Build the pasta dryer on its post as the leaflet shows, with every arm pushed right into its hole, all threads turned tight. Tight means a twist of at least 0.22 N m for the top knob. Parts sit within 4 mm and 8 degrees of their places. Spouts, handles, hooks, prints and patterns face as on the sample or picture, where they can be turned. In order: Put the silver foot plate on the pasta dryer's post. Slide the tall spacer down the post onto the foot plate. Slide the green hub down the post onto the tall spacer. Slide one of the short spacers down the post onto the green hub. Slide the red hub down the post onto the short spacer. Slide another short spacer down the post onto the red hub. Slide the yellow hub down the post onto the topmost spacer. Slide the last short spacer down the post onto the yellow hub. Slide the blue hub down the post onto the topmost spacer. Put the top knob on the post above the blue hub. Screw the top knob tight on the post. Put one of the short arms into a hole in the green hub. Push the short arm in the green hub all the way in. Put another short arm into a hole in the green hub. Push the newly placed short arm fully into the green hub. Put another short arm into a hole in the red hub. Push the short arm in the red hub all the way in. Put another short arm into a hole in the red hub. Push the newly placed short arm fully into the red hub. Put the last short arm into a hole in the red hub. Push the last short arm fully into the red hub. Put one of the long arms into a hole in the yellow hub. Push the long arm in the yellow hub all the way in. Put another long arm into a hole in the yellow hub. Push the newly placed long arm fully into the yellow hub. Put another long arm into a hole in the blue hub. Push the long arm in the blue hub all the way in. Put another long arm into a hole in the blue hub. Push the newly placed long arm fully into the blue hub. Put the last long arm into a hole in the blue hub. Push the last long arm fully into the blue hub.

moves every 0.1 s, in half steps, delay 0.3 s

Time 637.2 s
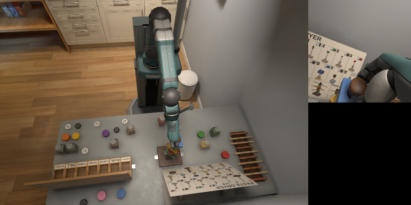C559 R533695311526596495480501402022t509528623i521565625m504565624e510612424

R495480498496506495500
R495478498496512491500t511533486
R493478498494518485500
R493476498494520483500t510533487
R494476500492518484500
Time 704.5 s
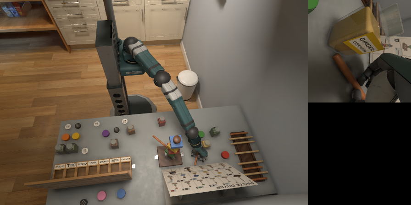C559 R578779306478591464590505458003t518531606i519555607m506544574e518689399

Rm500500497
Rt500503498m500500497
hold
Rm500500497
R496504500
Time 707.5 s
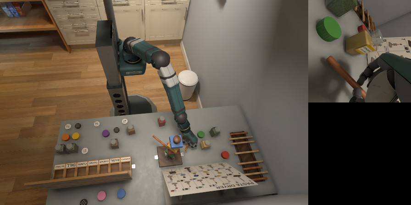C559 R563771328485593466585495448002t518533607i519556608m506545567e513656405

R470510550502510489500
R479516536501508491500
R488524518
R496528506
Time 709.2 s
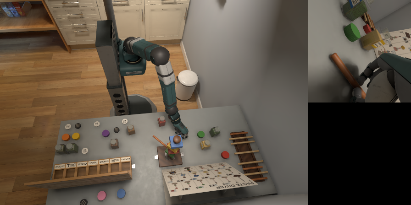C559 R554779344491595470579489440002t518533607i519556608m506545567e512652406

Rt500501499i500498499
Rt500500501i500499500
Rt500498500i500502500
Rt500495500i500505500
Rt500493500i499509500m500500502
Rt500496500m500499505
Rt499500500m500499505
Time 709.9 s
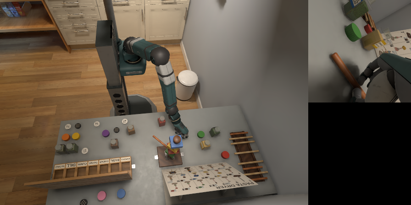C559 R554779344490595471580490440003t518532607i519557608m506545567e512652406

Rm500499505
hold
hold
hold
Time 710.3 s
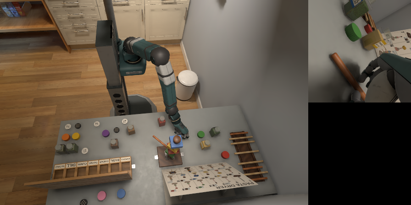C559 R554779344490595471580490440012t518527607i518565608m506544571e512652406

R500496500m500500501
R500484500
R500470500
R500464500
R500466500
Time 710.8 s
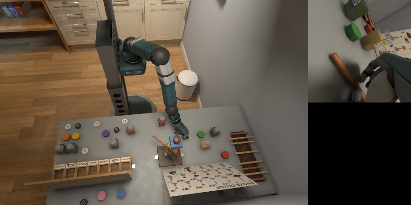C559 R554778344490595471580490440010t517529607i518565608m506543574e512652406

R500480500
R500492500
hold
hold
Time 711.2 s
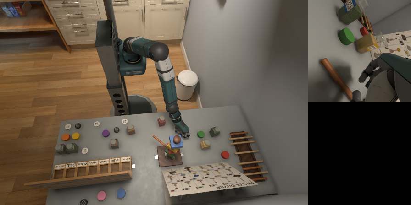C559 R554772344490595470580490440010t517529607i518565608m506543574e511647409

Rt501500501i499501502
Rt501494508i497509510
Rt502479517i497524517
Rt500469516i498533513
Rt500470509i500527505
Rt498478501
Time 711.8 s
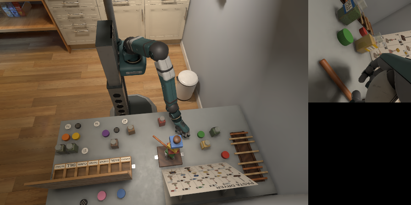C559 R554771344490595471580490440013t518528609i517568612m506543574e511646409

Rt497488498i501507498
hold
hold
Ri500501500
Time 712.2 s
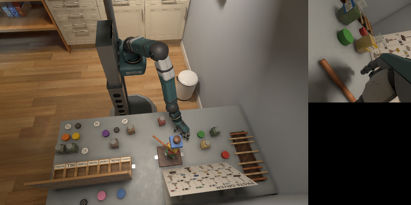C559 R554771344490595471580490440064t518493625i515602625m506543574e511646409

hold
Rt500501500i500498501
R506496504503498503500t500511501i500482502
R514490509507496506500t500513501
R525482514512494508500t500515501i500486501
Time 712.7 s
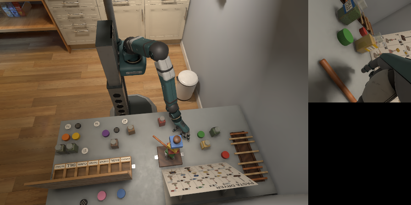C559 R554771344490595471580490440071t515488623i516606624m506543574e511646409

R531476520512492510500t500513500i500490500
R531476520512492510500t500513500i500489500
R526482518510494509500t500513500i500490500
R517488511507496506500t500512500i500489500
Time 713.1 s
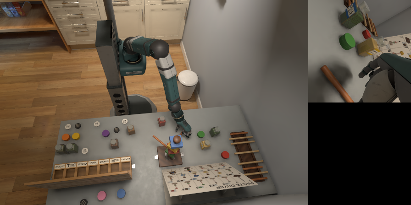C559 R557770346487596475581495442050t516501624i516588626m506543574e511644411

Rt500510500i500488500
Rt500509500i500487500
Rt500509500i500493500
Rt500503500i500497499
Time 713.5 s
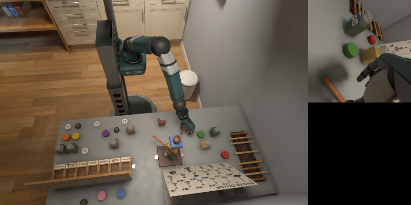C559 R562766350483597481584505446026t515518624i516574626m506543574e513642414

Rt500503499i500493498m500500499
Rt500504500i500498500m500501500
R496508501502502499500
R489518504501506497500t500501500
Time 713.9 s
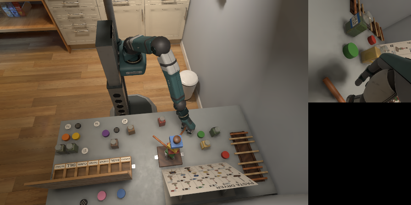C559 R562766350483597481584505446013t515526625i516565625m507543574e513642414

R485526506503506497500t500503499i500497499m500500499
R485528506501506497500t500501500i499500500m500499500
R489528504501504497500
R493526503i500502500m500500501
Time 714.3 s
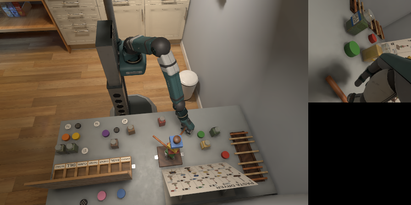C559 R561768350483597482583504444010t516529624i516563626m507544574e513643413

R496524501i500501500
R498524501
R498518501
R498512501
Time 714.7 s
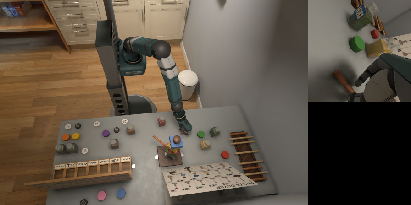C559 R559774351484597483581503442008t516530624i515563625m507543574e513646411

R498512501503500501500
Ri500503501
Rt500501500i500502501
Rt499505500i500498501
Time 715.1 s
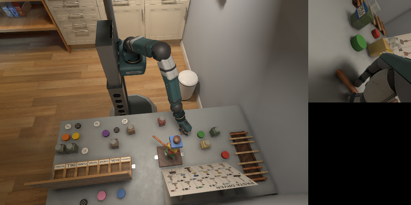C559 R559775351484597482581503442007t516530624i515561625m507544575e514647410

Ri500497501
Rt499505500i500496500
R496512501t500505500i501495500
Rt500505500i501494500
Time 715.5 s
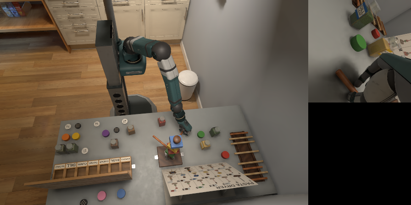C559 R559775351484597483581503442005t515532624i516560625m507544575e514647410

Rt500501499i500498499
Rt501508497i501491496m500500498
Rt502515494i503485493m500500497
Rt502518493i503481492m500500497
